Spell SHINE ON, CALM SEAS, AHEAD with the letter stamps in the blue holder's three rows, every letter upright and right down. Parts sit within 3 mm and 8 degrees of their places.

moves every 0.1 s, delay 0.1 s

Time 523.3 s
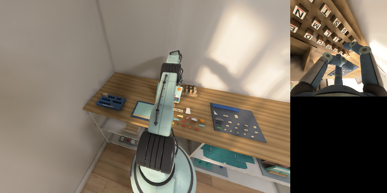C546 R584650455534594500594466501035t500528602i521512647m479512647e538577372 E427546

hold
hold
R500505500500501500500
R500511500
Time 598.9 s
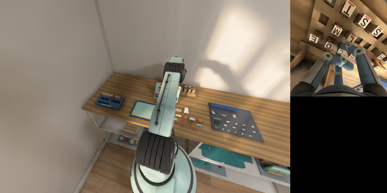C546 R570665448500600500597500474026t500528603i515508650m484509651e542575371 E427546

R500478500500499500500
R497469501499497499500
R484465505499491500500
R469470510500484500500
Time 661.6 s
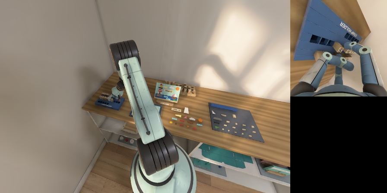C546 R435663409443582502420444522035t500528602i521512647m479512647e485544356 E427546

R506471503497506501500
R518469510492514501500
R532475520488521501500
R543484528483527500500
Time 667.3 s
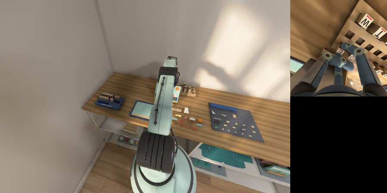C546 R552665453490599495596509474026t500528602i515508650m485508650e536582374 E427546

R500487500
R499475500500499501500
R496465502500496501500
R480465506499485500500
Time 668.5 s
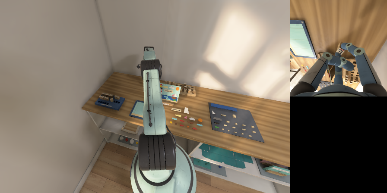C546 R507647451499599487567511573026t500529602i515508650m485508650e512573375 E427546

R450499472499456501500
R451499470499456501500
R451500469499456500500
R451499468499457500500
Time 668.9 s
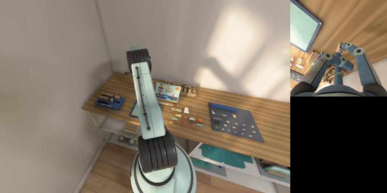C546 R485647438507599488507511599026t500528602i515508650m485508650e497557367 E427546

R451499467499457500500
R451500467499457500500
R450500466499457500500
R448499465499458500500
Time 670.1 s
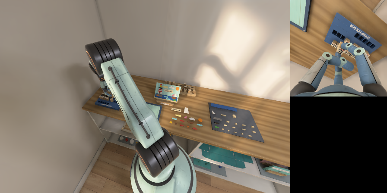C546 R438647407515599503405514530026t500528602i515508650m485508650e469540343 E427546

hold
R501504500499500501500
R502509501
R502517501498500501500
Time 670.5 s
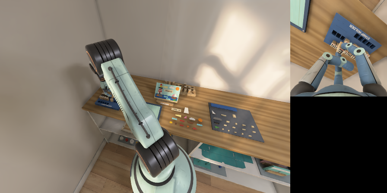C546 R438649407514599502405513530026t500529602i515508650m485508650e469541344 E427546

R501522501498500502500
R501522500
R501520500
R500515500500500500500
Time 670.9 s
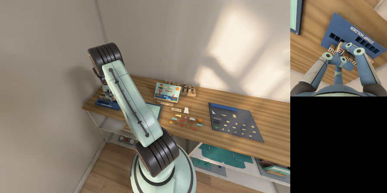C546 R438657407513599500405512529026t500528602i515508650m485508650e469544347 E427546

R500511500
R500505500
hold
R500500500
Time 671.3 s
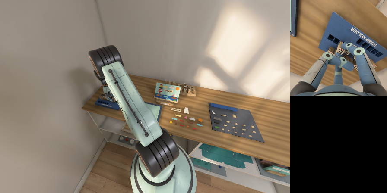C546 R438661407513599500405512529026t500529602i515508650m485508650e468547348 E427546

hold
hold
R499502500
R499504500
R499506500
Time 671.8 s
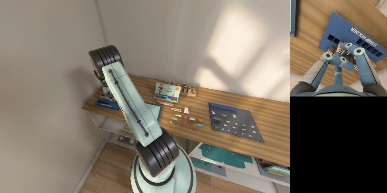C546 R438661407513599500405512529026t500528602i515508650m485508650e467547348 E427546

R500507500
R500506500
R500504500
R500502500
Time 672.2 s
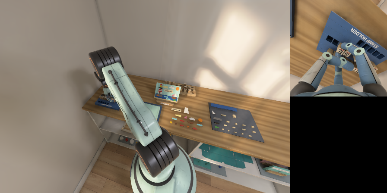C546 R438664407513599500405512529026t500528602i515508650m485508650e467549349 E427546

hold
hold
Ri504503500m496503500
Ri507504500m493504500
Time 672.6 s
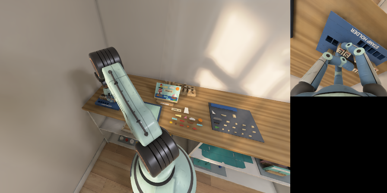C546 R438664407513599500405512529026t500528602i515508650m485508650e467549349 E427546

Ri509505500m491505500
Ri505503500m495503500
Ri499500500
Ri497498500m498500501
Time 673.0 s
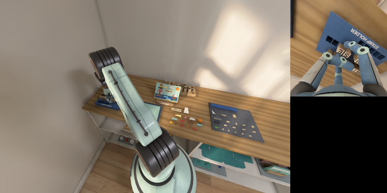C546 R438664407513599500405512529035t500528602i523512650m480511650e467549349 E427546

Ri497498500m500498502
Rm503496501
Ri499499500m504496501
hold
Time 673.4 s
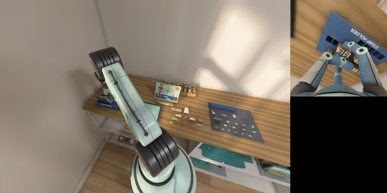C546 R438664407513599501405512529033t500528602i520511650m480510651e467549349 E427546

Ri500501499m499501498
Ri501502498m494505499
Ri503502498
Ri502501498m494505499
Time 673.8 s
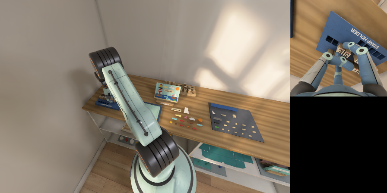C546 R438664407513599500405512529031t500528602i519511649m482509650e467549349 E427546

R500499500m494505499
R500497501m494505498
R500496501m494505498
R500495500m495502498
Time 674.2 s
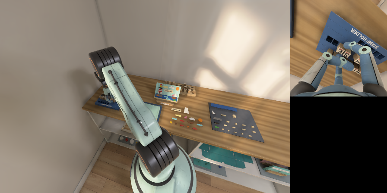C546 R438663407513599501405512529037t500529602i521512647m477515647e467549349 E427546

R501492500m498499498
R503482502500503500500m503496500
R507472505500506500500m504497501
R520473514500511501500m504498501
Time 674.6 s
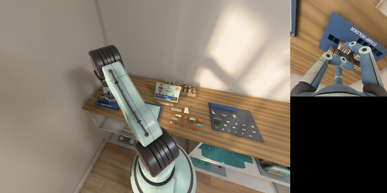C546 R439659407513599500406512531039t500528602i521512647m475515646e468546348 E427546

R535479524501517502500
R546488531501523502500
R550495535501526502500
R552499536502528503500
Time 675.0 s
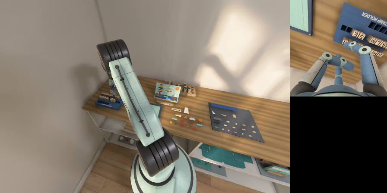C546 R452650416510599499416509553036t500528602i521512647m478513647e477543351 E427546

R553500536503528503500
R553500535503529502500
R552500535503529502500
R553500535504529502500
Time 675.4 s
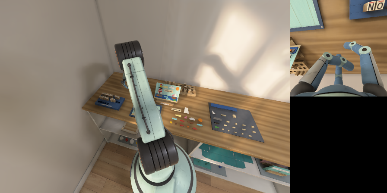C546 R478649434505600498450504587036t500528602i521512647m478513647e493548361 E427546

R553500536504530502500
R553500535504530501500
R553500534505530500500
R553499533505529500500
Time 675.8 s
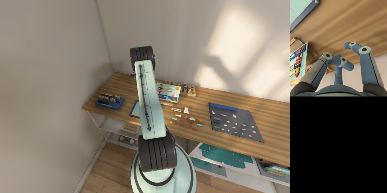C546 R498649448502600501488499599036t500528602i521512647m478513647e503555367 E427546

R554497531505530500500
R556494521505530499500
R557491509505530498500
R557493496505530498500
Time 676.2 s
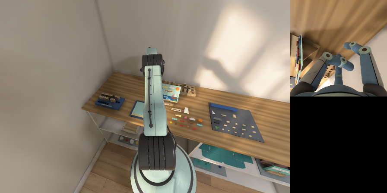C546 R525647460505600507538491592036t500529602i521512647m478513647e518564372 E427546

R559498486504530498500
R560500482504529497500
R559502481503529497500
R560503481503529496500
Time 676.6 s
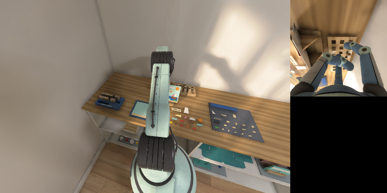C546 R548647456511599509571486569036t500528602i521512647m478513647e525559369 E427546

R560504481502528496500
R560503482502527496500
R560503482501526497500
R558503482501525497500
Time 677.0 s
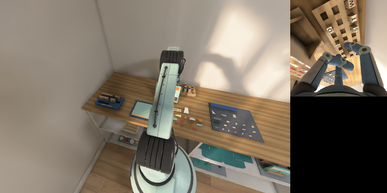C546 R578648447520598505594479528036t500529602i521512647m478513647e540559366 E427546

R554503483501522497500
R547503485500518497500
R537502489500514497500
R525502493500509498500
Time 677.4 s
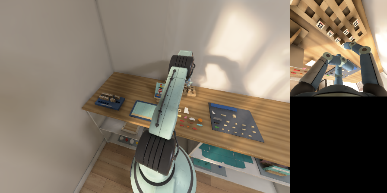C546 R598649440524597500597476501036t500528602i521512647m478513647e548564365 E427546

R514501496500505499500
R506500498
hold
hold
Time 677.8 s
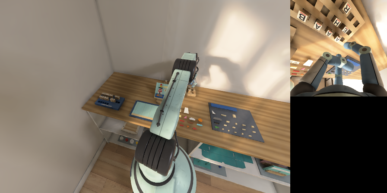C546 R606649438525597498596475491036t500528602i521512647m478513647e552567365 E427546

hold
R500505501
R500511502
R500520503
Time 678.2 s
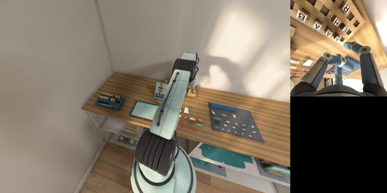C546 R606651438525597498596474491036t500528602i521512647m478513647e552569365 E427546

R500526502
R500527501
R500523501
R500518500
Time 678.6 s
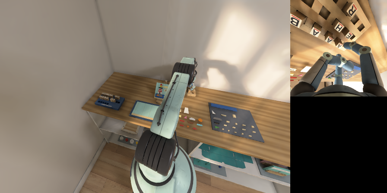C546 R606660439525597497596474492036t500528602i521512647m478513647e552574367 E427546

R500512500
R500506500
hold
hold
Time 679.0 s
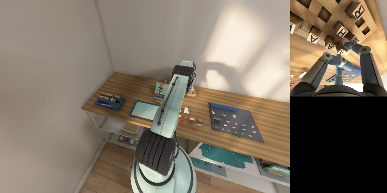C546 R606666439525597497596474491036t500528602i521512647m478513647e553577367 E427546

hold
hold
Ri495498500m504498501
Ri496498501
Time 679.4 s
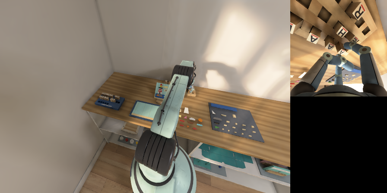C546 R606666439525597498596474491036t500528602i521512647m478513647e553577367 E427546

hold
Ri496498501m504498501
Rm504498500
Ri496498500m504498500
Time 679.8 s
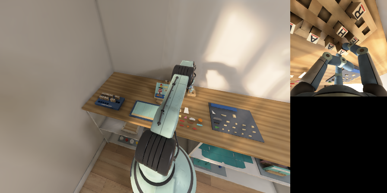C546 R606666439525597498596474491030t500529602i517510648m482510648e553577367 E427546

Ri496498500m503498500
Ri496498500m503498500
Ri495498500
Ri494498499m504498500
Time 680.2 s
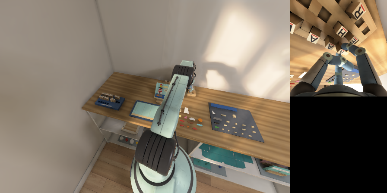C546 R606666439526597498596474491027t500528602i515508650m484509649e553577367 E427546

hold
hold
R499496500
R499489500
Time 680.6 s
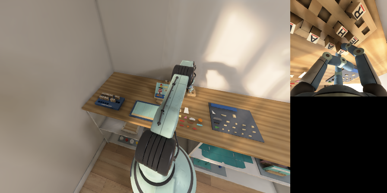C546 R606666439526597498596474491026t500528602i514508650m483508650e553577367 E427546

R500477500500499500500
R498469500500498500500
R484466505500492500500
R468469510500486500500
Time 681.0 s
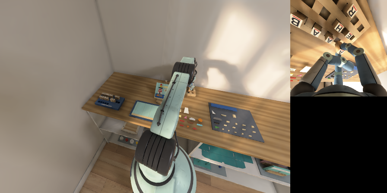C546 R606657439526597498596474493026t500528602i514507650m483508650e552571366 E427546

R453478514500480500500
R443489517500476500500
R440496517499473500500
R440498518499472500500
